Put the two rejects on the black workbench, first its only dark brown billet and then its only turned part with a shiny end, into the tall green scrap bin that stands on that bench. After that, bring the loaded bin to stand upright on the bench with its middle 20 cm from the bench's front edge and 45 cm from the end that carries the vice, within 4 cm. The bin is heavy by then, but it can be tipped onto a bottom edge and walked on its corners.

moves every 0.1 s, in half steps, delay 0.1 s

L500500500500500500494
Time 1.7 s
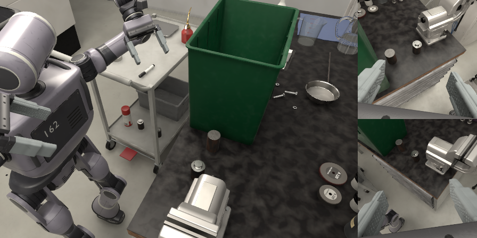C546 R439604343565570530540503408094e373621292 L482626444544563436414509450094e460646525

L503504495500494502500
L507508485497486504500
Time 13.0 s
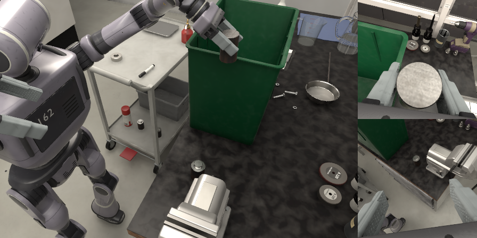C546 R440591343565570530540503408094e373607292 L544598425576559473467500406054e472608490

L507508595509498516500e491504535
L506540587510500522500e497516532
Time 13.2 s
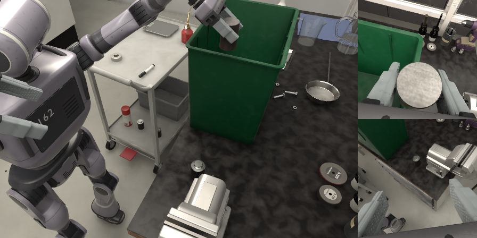C546 R440591343565570530540503408094e373607292 L545598435573564475468500405054e471608494

L505562575511502527500e500522529
L501580562510502529500e503526525
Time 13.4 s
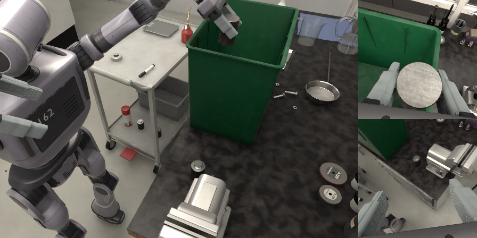C546 R440590343565570530540503408094e373607292 L546601443568569477467501405054e471609496

L498584551510504529500e504528521
L495588544510506529500e507530516
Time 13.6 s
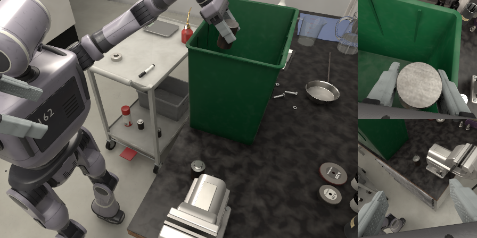C546 R440591343565570530540503408094e373607292 L547613451558579480466501406054e472614500

L494590540510504529500e505530513
L492590537511504527500e505528513
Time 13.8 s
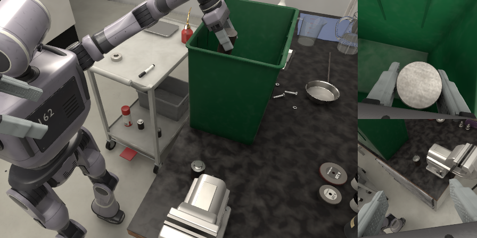C546 R440591343565570530540503408094e373607292 L547621455551584481464501407054e472616501

L489588532511504527500e504530511
L488580528510502522500e504526509
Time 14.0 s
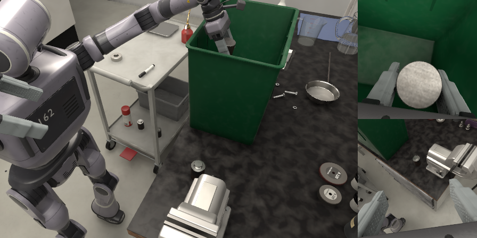C546 R440590343565570530540503408094e373607292 L547632459541590484463501407054e473620503

L489566524508500518500e500524510
L488548518507500514500e501516506
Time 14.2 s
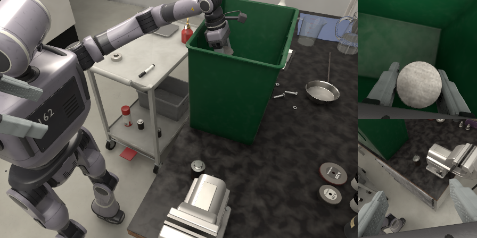C546 R440591343565570530540503408094e373607292 L546645463531594488462501408054e474625505

L489540512504500509516e501510506
L492520507503500505500
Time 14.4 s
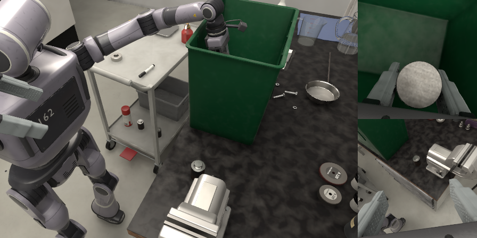C546 R440591343565570530540503408094e373607292 L545651465527596490462501408054e473626506

hold
hold
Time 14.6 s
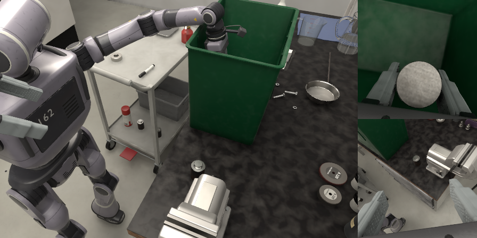C546 R440591343565570530540503408094e373607292 L545653465526596491462501408068e473626506

hold
hold
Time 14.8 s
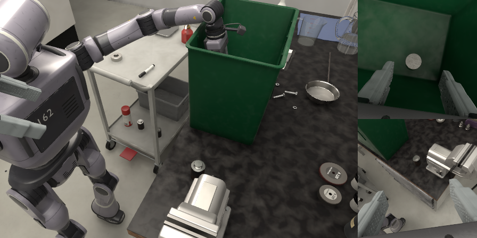C546 R439590343565570530540503408094e373607292 L544651465526596491462501408070e473626506

hold
hold
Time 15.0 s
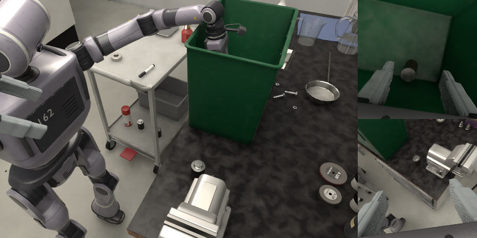C546 R439591343565570530540503408094e373608292 L545652465526596491462502408070e473626506

hold
L506476493496500491500
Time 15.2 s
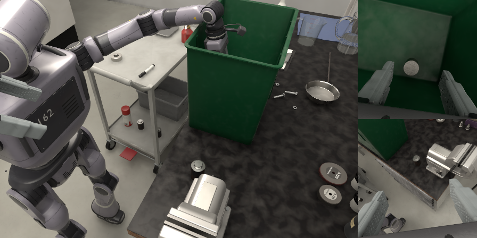C546 R439590343565570530540503408094e373608292 L545652465525596491462502408070e473626506

L508446483492500482500
L507418475487500475500
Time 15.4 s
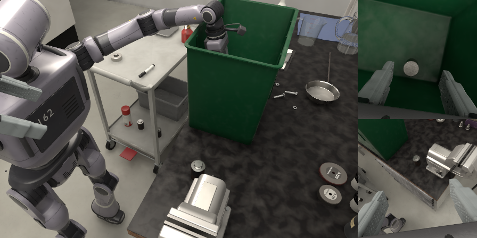C546 R439591343565570530540503408094e373607292 L545648464530595489462501408070e473625506

L507402467485500472500
L504396460486498470500
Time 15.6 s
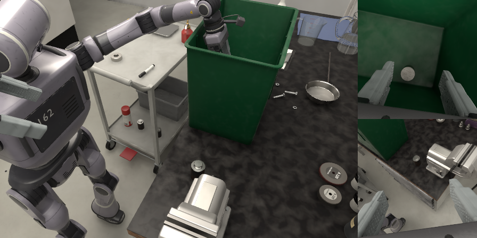C546 R439590343565570530540503408094e373607292 L546639461539591484462500408070e472622506

L499400455486498470505
L494404450486498470500
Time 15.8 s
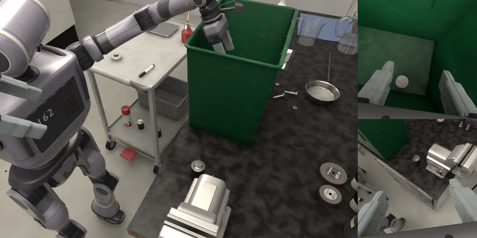C546 R439590343565570530540503408094e373607292 L546627456549585480463500407070e471619505

L490410443488498471500
L480420430488498471500
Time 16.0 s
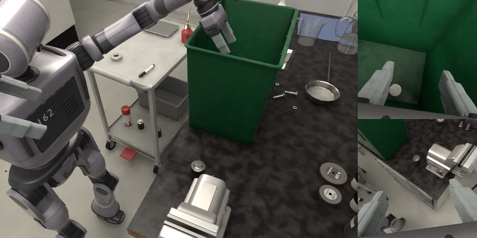C546 R439590343565570530540503408094e373607292 L545617451558577476463499407070e471616504

L471438422489498473500
L465464415490500478500
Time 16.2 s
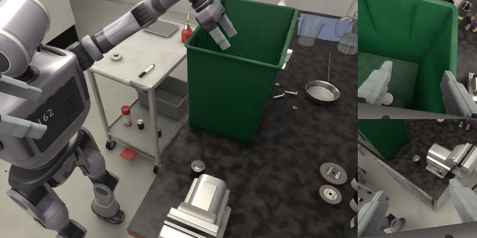C546 R439590343565570530540503408094e373607292 L542608443567570473464499407075e471614502

L462488408494502482500
L462518410497502487500e506494481
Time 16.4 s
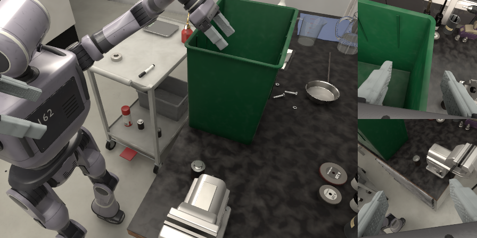C546 R439590343565570530540503408094e373607292 L538605433572563471464498407075e472614500

L460542416500502492500
L461558424499504494500
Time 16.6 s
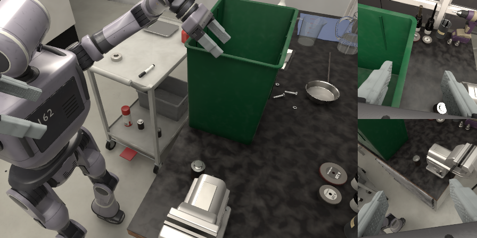C546 R439590343565570530540503408094e373607292 L534608423574560470463499407075e472613497

L463568433501504496500
L468576440
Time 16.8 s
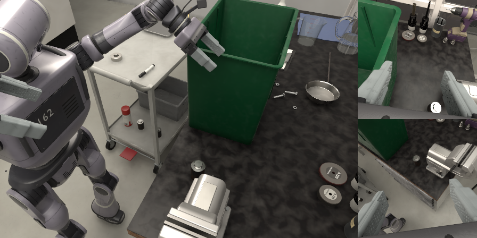C546 R439590343565570530540503408094e373607292 L529615415575558469462500408075e474615495

L469582444502504500500
L471588451
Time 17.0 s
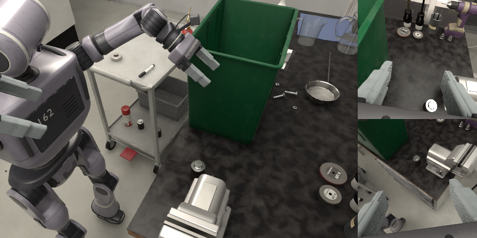C546 R439590343565570530540503408094e373607292 L527622410575558469461501408075e475616494

L474592460
L475594464e514526482
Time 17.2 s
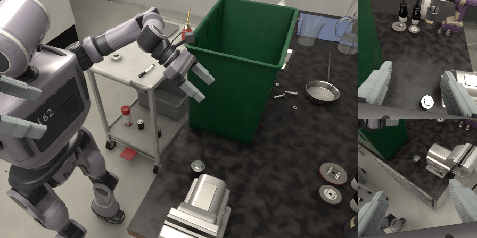C546 R439590343565570530540503408094e373607292 L523634404575558468460501408075e478621491

L476598468e514530482
L477600475e513534484
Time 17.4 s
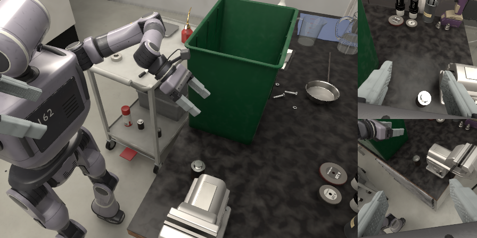C546 R439590343565570530540503408094e373607292 L520645400575558468460501408075e479624489

L478602479
L479600481
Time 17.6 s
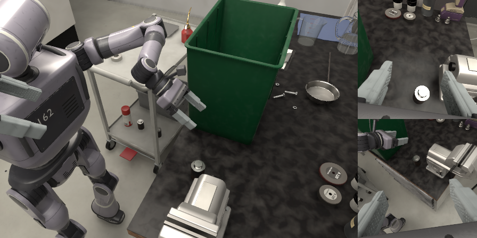C546 R439590343565570530540503408094e373607292 L517656397574558468460501408075e481628487

L481600484
L481600484500502502500
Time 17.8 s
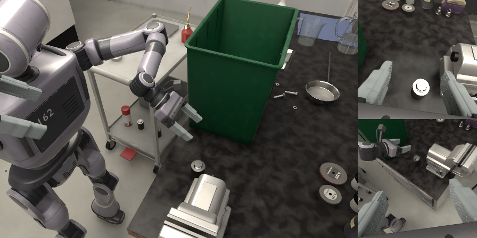C546 R439590343565570530540503408094e373607292 L515667395574559468460501408075e482634484

L481598486e507546477
L482584488e505536477
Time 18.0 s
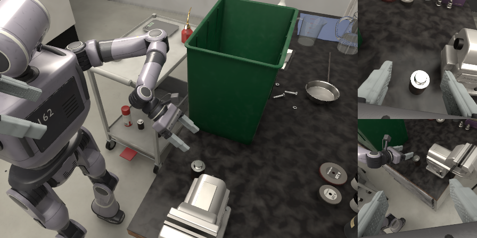C546 R439590343565570530540503408094e373607292 L513678393574559467459500409075e483639482

L486564489e504532482
L491536494500500502500e501518488
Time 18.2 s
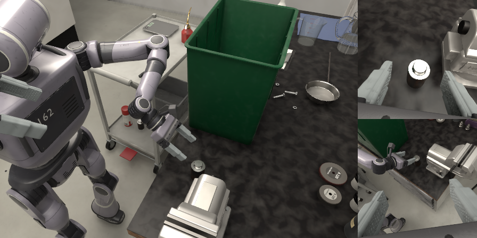C546 R439590343565570530540503408094e373607292 L511685392574559467459500409075e483641481

hold
hold
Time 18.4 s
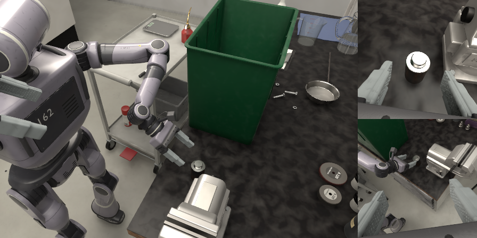C546 R439591343565570530540503408094e373608292 L510690391573560467459500409075e483643479

hold
L502500500
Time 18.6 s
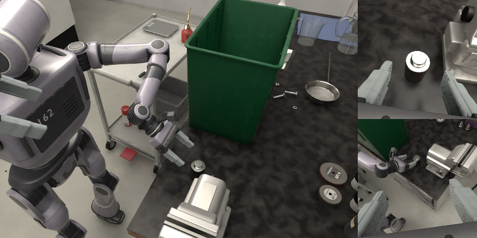C546 R439590343565570530540503408094e373607292 L510690392573560467459500409075e483643479

hold
L509512496
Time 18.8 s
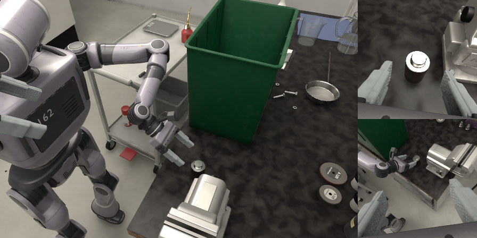C546 R439590343565570530540503408094e373607292 L510690392573560467459500409075e483643480

L521532488
L537550481
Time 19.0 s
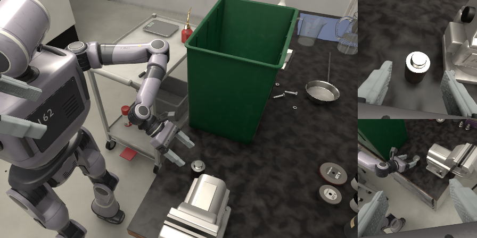C546 R439590343565570530540503408094e373607292 L512692391573560467459500409075e484645478

L546562477
L546558477
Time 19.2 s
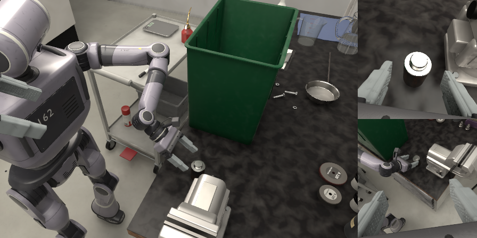C546 R439590343565570530540503408094e373607292 L515696389573560467459500409075e484647477

L539546482
L529532488500500500495e499510484
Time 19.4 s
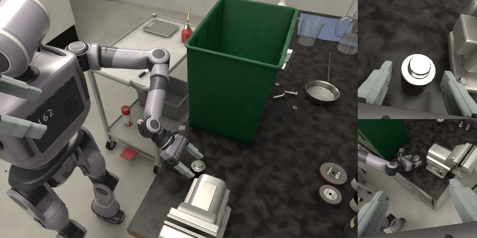C546 R439590343565570530540503408094e373607292 L520703386573560467459500409075e483651474

L520522492
L513512495
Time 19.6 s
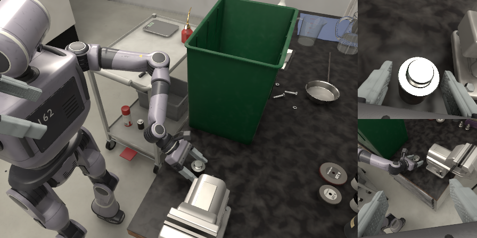C546 R439590343565570530540503408094e373608292 L524707385573560467460500409074e483653471

L505504497
hold
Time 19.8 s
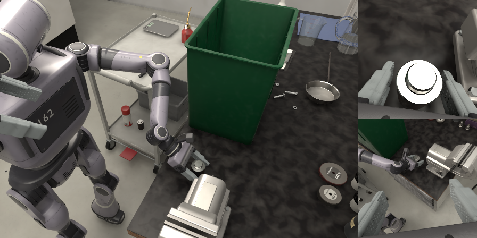C546 R439590343565570530540503408094e373608292 L525708384573560467459500409070e483653471

hold
L500500500500500500460
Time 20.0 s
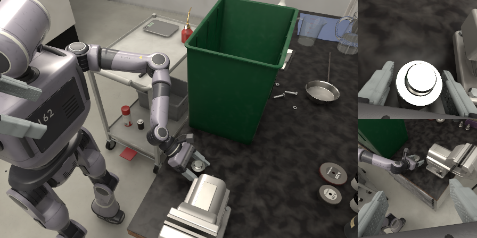C546 R439590343565570530540503408094e373608292 L525708384573560467459500409070e483653471

L500500500500500500460
L500500500500502500490
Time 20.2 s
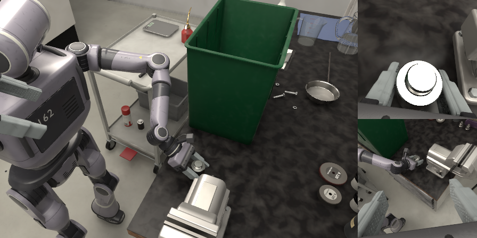C546 R439590343565570530540503408094e373608292 L525708384573560467460499409054e483653471

L500500500502502498490
L500500500502500498490
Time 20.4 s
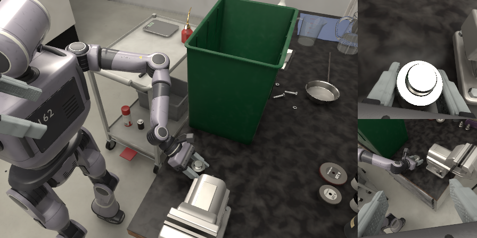C546 R439590343565570530540503408094e373608292 L525708384573560467459499409054e483653471

hold
L500500500
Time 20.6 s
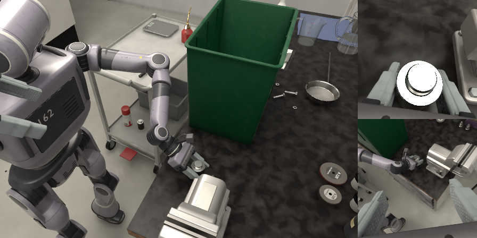C546 R439590343565570530540503408094e373608292 L525708384573560467459500409054e483653471

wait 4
L498480502
L495456505500502498500
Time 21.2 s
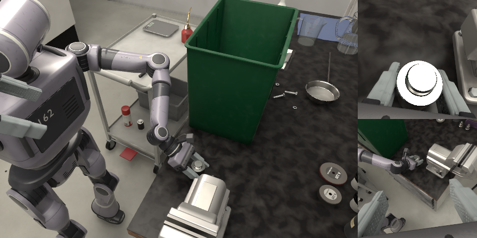C546 R439590343565570530540503408094e373608292 L525708384573560467459500409054e483653471

L496424507497508495500
L496400511497512495500
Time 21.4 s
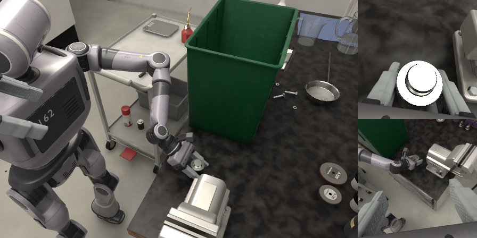C546 R440591343565570531540503408094e373608292 L525703385573560466458500409054e484649475

Re500500498 L499390514497516495500e498442549
L503384515495520495500e493436552
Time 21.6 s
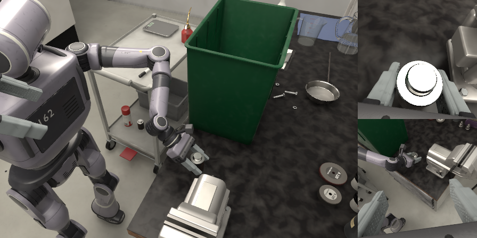C546 R439590343565570531540503408094e373608292 L524693387572559462453500412054e483644480

L506384518495522493500e488442555
L508384520495520493500e485448554
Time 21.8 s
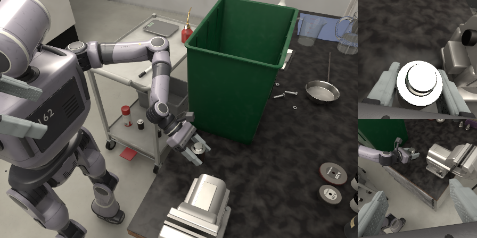C546 R440590343565570530540503408094e373608292 L525682388569557456446500416054e482637486

L508384522497518495500e481448549
L508384522499516496500e481452541
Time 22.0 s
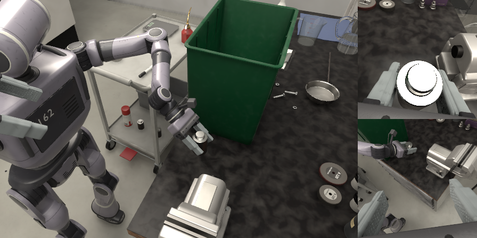C546 R440590343565570530540503408094e373608292 L526670391567555450440500420054e480632491

L507386524498512498500e480456535
L507388526498508498500e480458526
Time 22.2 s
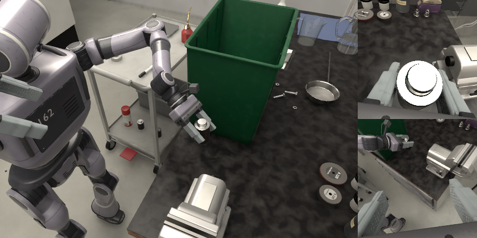C546 R440590343565570530540503408094e373607292 L527658393564554446436501424054e478627495

L506392528500502500500e482460519
L508390530e483460513
